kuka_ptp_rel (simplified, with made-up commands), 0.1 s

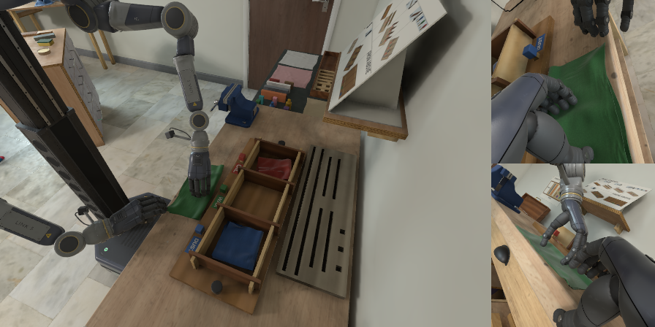R joints 92 34 -117 68 -37 51 54, 428 -142 17, 39 58 -71, 40 59 70, 59, tips 15 10 124, 21 84 125, 4 84 125, -13 85 121, -27 87 109. L joints 8 84 -146 65 16 14 81, 508 6 15, 0 -1 -100, -34 94 -1, 61, tips 15 -8 124, 21 -85 125, 4 -85 125, -13 -85 122, -27 -88 109. Torso joints 739. Base. Camera 851 -439 720, -23 64 -74, 94 35 1

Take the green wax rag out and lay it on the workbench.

R: GRIP(59.7)
L: PTP_REL {A1 -0.02, A2 0.00, A3 -0.08, A4 -0.24, A5 -0.30, A6 0.76, A7 -0.38}
L: GRIP(62.0)
